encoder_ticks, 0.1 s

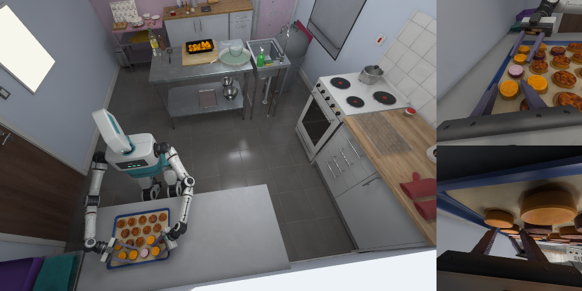R joints 67 15 -45 46 95 -64 121, 697 -16 823, 29 81 -51, -94 34 0, 64. L joints 69 29 -51 50 106 -66 -62, 695 129 824, 33 -77 -54, -92 -40 0, 64. Torso joints 198. Base. Camera 832 592 2138, -55 3 -83, 14 99 -5
2815,2215,1540,2575,3130,1320,3422,64,2831,2377,1463,2622,3253,1302,1348,64,198,0,0,2048

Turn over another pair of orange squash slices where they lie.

2815,2215,1540,2576,3130,1320,3422,48,2831,2377,1463,2622,3253,1302,1348,48,198,0,0,2048
